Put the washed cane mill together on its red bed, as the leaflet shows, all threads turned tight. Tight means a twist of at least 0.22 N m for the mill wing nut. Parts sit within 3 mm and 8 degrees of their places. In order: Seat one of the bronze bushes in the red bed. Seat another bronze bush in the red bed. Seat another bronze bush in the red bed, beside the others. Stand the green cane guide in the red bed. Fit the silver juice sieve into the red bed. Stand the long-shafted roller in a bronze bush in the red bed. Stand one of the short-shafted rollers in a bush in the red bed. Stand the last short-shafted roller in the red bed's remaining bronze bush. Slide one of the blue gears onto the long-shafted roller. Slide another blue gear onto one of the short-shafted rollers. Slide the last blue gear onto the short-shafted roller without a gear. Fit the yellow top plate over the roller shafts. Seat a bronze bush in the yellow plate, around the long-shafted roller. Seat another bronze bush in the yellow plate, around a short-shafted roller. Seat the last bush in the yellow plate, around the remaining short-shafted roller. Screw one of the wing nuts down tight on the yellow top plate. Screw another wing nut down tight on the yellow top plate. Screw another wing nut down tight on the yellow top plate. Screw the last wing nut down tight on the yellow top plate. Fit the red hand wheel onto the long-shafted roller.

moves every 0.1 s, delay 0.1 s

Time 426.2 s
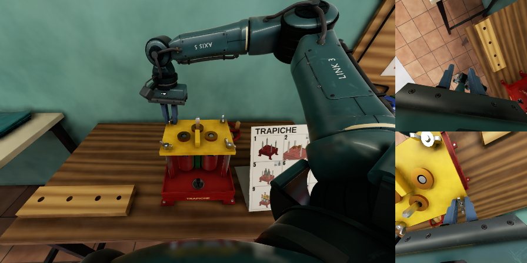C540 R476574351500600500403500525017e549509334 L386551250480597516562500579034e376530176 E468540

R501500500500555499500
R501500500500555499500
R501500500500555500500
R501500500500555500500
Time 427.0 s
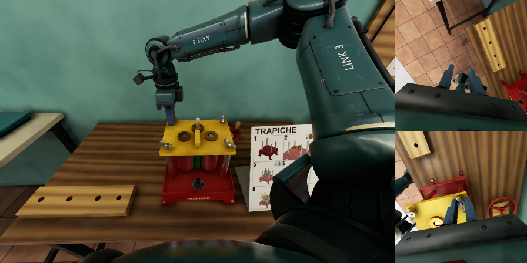C540 R476574351500600500499500600017e546501330 L386551250480597516562500579034e376530176 E468540

hold
hold
R500500500500500500535
hold
hold
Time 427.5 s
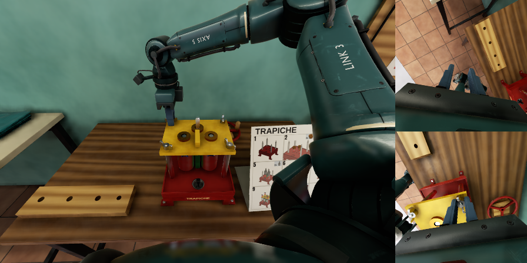C540 R476574351500600500499500600021e546501330 L386551250480597516562500579034e376530176 E468540

hold
hold
hold
R500500500500487500500
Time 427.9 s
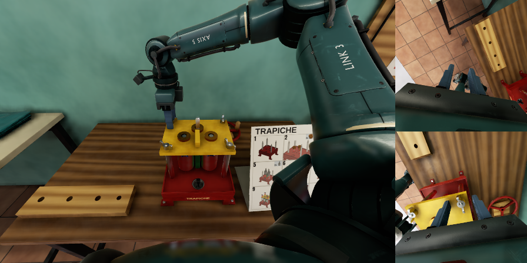C540 R476574351500600500499500600052e546501330 L386551250480597516562500579034e376530176 E468540

R500500500500465500500
R500501500500450500500
R500501500500445500500
R500501500500445500500
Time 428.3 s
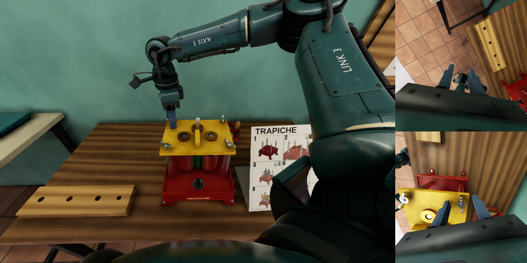C540 R476574351500600500457500590052e547504332 L386551250480597516562500579034e376530176 E468540

R501501501500444500500
R501501501500445500500e502507503
R500501501500444500500
R500501501500444500500
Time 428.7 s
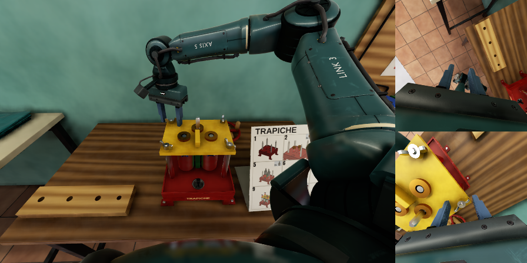C540 R476574351500600500404500529052e549508334 L386551250480597516562500579034e376531176 E468540

R500501501500445500500
R500501501500445500500
R499501501500445501500e502507503
R500501500500444500500
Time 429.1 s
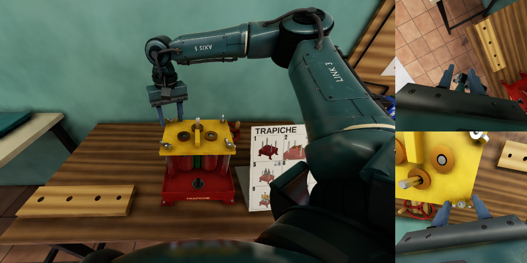C540 R476574351500600500414500449052e549512336 L386551250480597516562500579034e376530176 E468540

R502501499500444500500
R501501499500444500500
R500501500500445500500e500505502
R500501500500445499500
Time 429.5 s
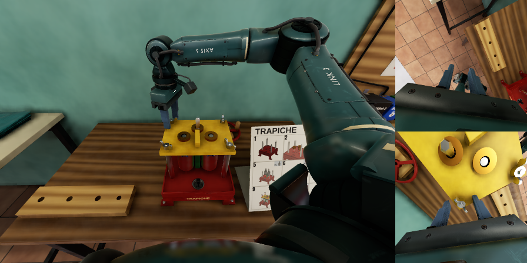C540 R476574351499600501479501402052e550516337 L386551250480597516562500579034e376530176 E468540

R501501500500444499500
R501501500499444500500
R500501500499444500500
R500501500500444500500e500504501
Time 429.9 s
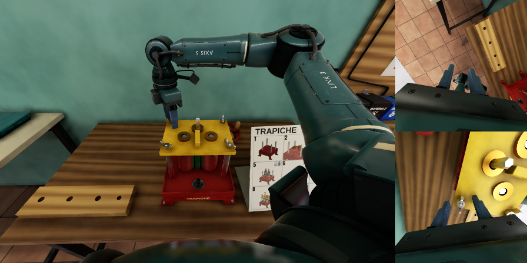C540 R476574351500600500557500418052e550519338 L386551250480597516562500579034e376531176 E468540

R500501500500444500500
R500501501500444500500
R501501501500444500500
R500501501500444501500e501504501
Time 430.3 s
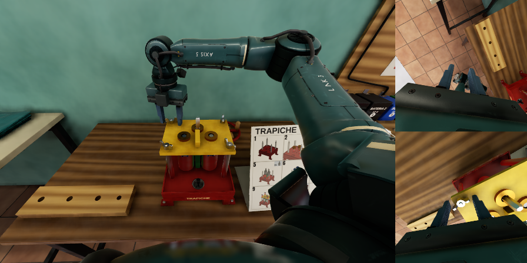C540 R476574351500600500599500487052e550521339 L386551250480597516562500579034e376530176 E468540

R500501501500445500500
R499501501500444500500
R499501500499444500500
R501501499499457500460
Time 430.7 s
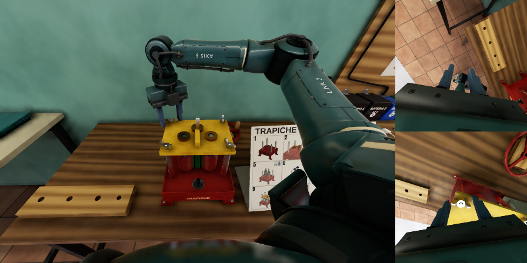C540 R476574351500600501576500565052e550523339 L386551250480597516562500579034e376530176 E468540

R501501499500479500460
R500501500500494500460
hold
hold
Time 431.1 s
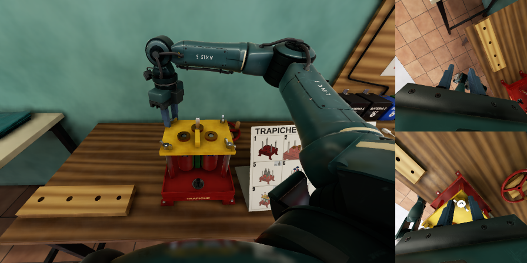C540 R476574351500600500545500589029e550525340 L386551250480597516562500579034e376530176 E468540

hold
hold
hold
R500501500500513500500e500495499
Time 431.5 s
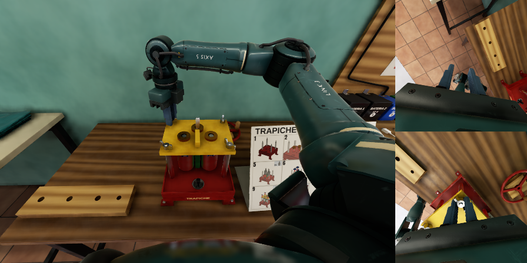C540 R476574351500600500545500589016e550524340 L386551250480597516562500579034e376530176 E468540

R500501500500535500500
R500501500500551500500
R500501500500556500500
R500501500501557500500e501493498
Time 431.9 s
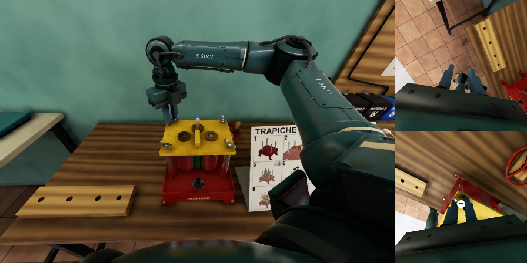C540 R476574351500600500578500562016e550523339 L386551250480597516562500579034e376531176 E468540

R500501500501557500500
R500501500500557500500
R500501500500557500500
R500501500500556500500e499493498
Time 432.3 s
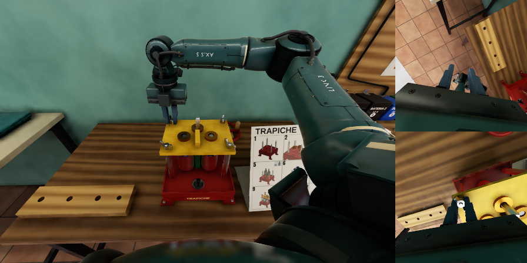C540 R476574351499600500598501482016e551521339 L386551250480597516562500579034e376530176 E468540

R500501500500556500500
R501501501500556500500
R501501500500556500500
R501501500500556499500e499493498
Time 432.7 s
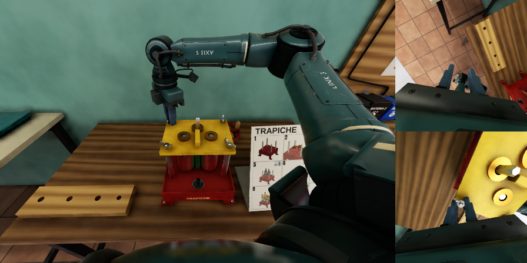C540 R476574351499600500553501415016e550518338 L386551250480597516562500579034e376530176 E468540

R501501500500556499500
R501501500500556500500
R501501500500556500500e499491497
R501501500500556499500
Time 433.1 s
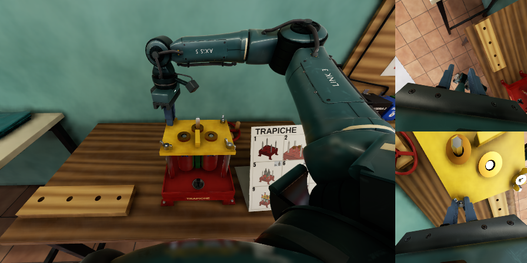C540 R475574351499600500472500404016e550516337 L386551250480597516562500579034e376531176 E468540

R501501500500556499500
R501501500500557500500
R501501500500556500500e498491496
R501501500500556499500
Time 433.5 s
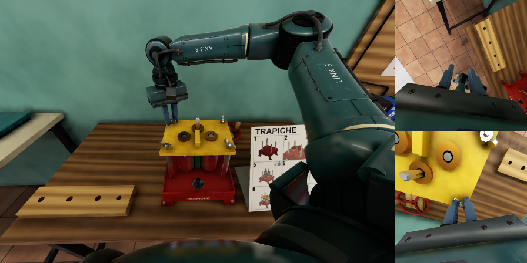C540 R476574351499600500410500456016e550512336 L386551250480597516562500579034e376531176 E468540

R501501500500556499500
R501501500500557500500
R501501500500557500500e497489495
R500501500500556499500
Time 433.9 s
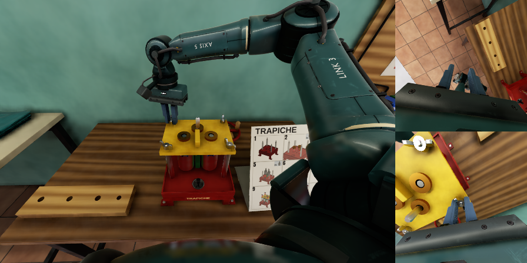C540 R476574351499600500407499537016e549508334 L386551250480597516562500579034e376530176 E468540

R500501500500556499500
R500501500500544500500
R501502500500523500500
hold
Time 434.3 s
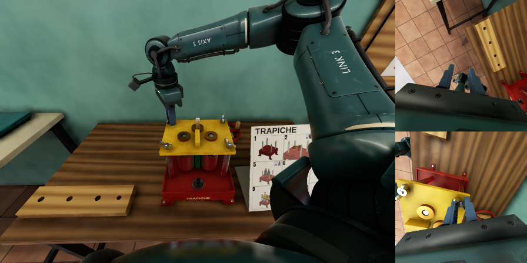C540 R476574351500600500457500590017e547504332 L386551250480597516562500579034e376530176 E468540

hold
R500501500500511500500
R500501500500519500500
R501501500500515500500
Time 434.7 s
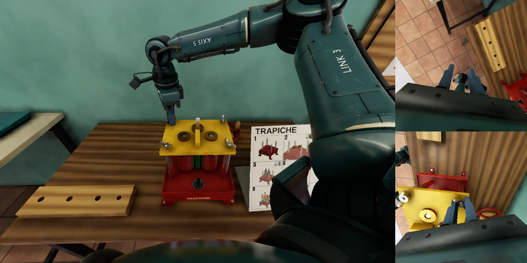C540 R476574351500600500467500594017e547504332 L386551250480597516562500579034e376530176 E468540

hold
hold
R501501500500503500517
hold
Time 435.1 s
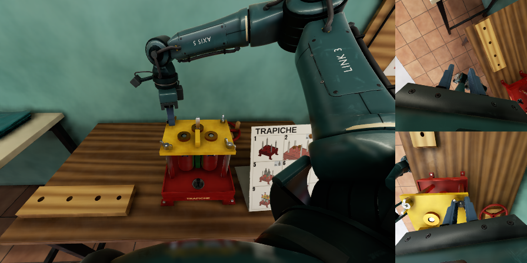C540 R476574351500600500477499597017e547503332 L386551250480597516562500579034e376530176 E468540

hold
hold
hold
hold
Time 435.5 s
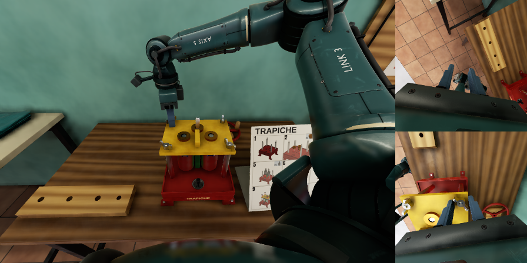C540 R476574351500600500480500598034e547503331 L386551250480597516562500579034e376530176 E468540

hold
R499493500
R500484501
R503476504500500500500
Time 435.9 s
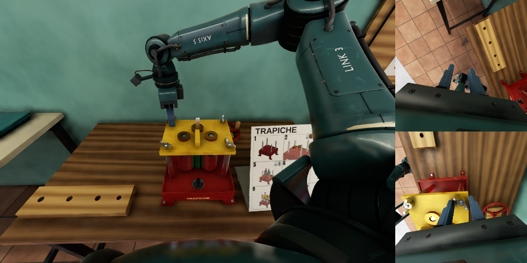C540 R476572351500600500480500598034e547503331 L386551250480597516562500579034e376530176 E468540

R509475508
R516487514500501499500
R523501519500502498500
R530512524500502497500
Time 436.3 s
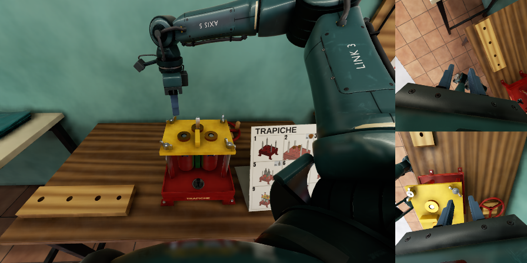C540 R481565356501600500481500598034e550501330 L386551250480597516562500579034e376530176 E468540

R534516528500502497500e518516507
R536518530500502497500e519520508
R537519531500502497500e519523508
R537520531501502497500e517521506
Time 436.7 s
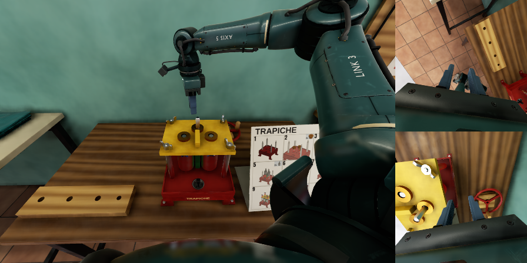C540 R496572368505600500484501599034e558507332 L386551250480597516562500579034e376531176 E468540

R537519531501502497500e515521505
R538519531501502496500e513521504
R538519531501502496500
R537519531501503497500
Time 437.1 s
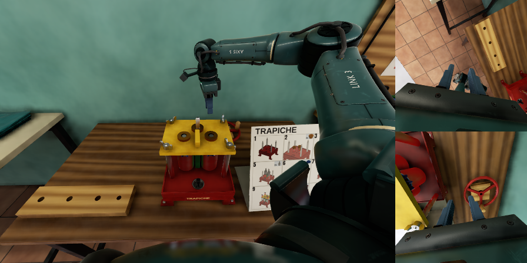C540 R512580382510600501488501599034e565516335 L386551250480597516562500579034e376530176 E468540

R537518531501503497500e506519504
R537519531501502497500
R537521530501502497500
R534525528501502497500
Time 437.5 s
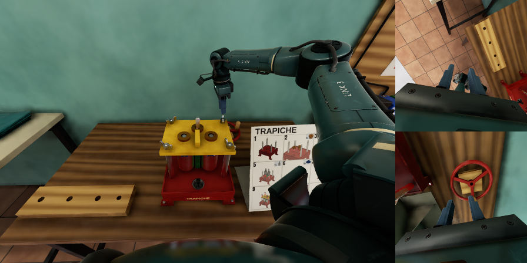C540 R528588395514599501491501600034e567524336 L386551250480597516562500579034e376530176 E468540

R530531525501502497500
R522537519
R513539512
R506533506501500499500
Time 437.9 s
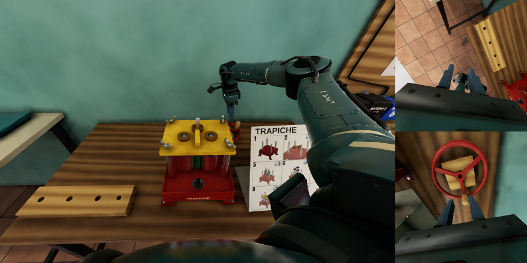C540 R539603405517599501494501600034e564532338 L386551250480597516562500579034e376530176 E468540

R502525502
R500516501
R500509500
R499504500
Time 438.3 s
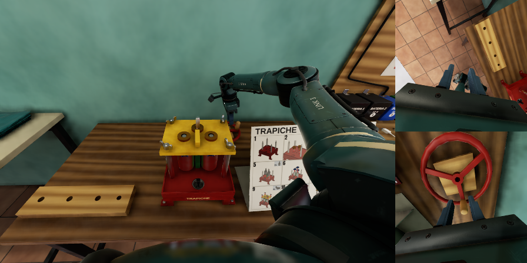C540 R540612406518598501494500600034e562538340 L386551250480597516562500579034e376530176 E468540

hold
hold
R500500500
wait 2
R500508500
R499516499
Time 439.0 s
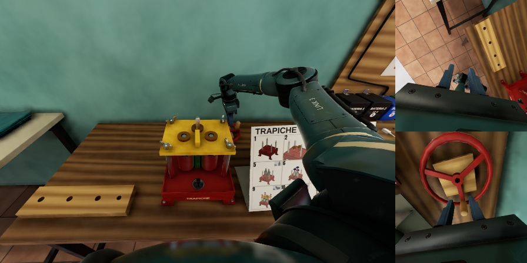C540 R540613406518598501494500600034e562538340 L386551250480597516562500579034e376530176 E468540

R499522499
R500524500
R500522501
R500518501
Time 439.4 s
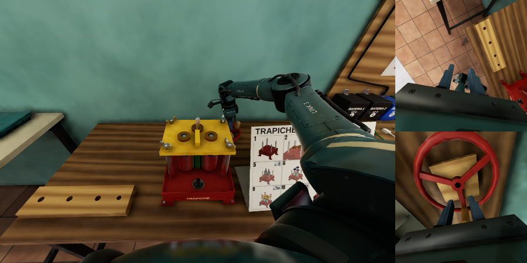C540 R540622405518598501494500600034e560543340 L386551250480597516562500579034e376530176 E468540

R500513500
R500509500
hold
hold
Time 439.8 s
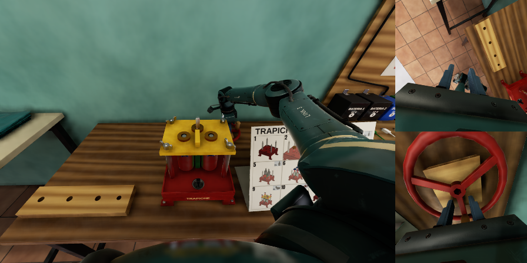C540 R540628406518598501494500600034e558546340 L386551250480597516562500579034e376530176 E468540

R500500500500501500466
hold
R500500500
hold
